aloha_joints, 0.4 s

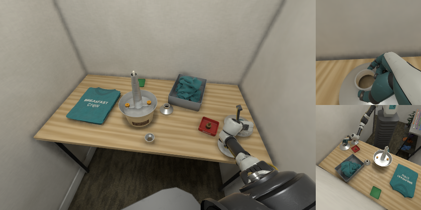R joints 3 37 51 -26 -52 162, 345 -727 50, 57 -48 -67, -64 -77 0, 34, tips 15 12 124, 15 80 125, 6 44 74, -10 40 66, -21 39 59. Torso joints 447. Base. Head -23 46. Camera 65 -38 751, 64 -27 -72, -39 -92 0
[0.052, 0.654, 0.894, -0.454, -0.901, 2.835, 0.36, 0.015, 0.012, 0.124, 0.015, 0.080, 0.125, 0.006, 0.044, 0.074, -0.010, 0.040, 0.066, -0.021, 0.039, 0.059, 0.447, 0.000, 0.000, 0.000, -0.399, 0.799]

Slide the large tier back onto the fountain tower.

[0.030, 0.671, 0.945, -0.423, -0.932, 2.819, 0.18, 0.016, 0.036, 0.120, 0.017, 0.056, 0.121, 0.006, 0.044, 0.069, -0.010, 0.040, 0.061, -0.020, 0.039, 0.055, 0.447, 0.000, 0.000, 0.000, -0.397, 0.799]
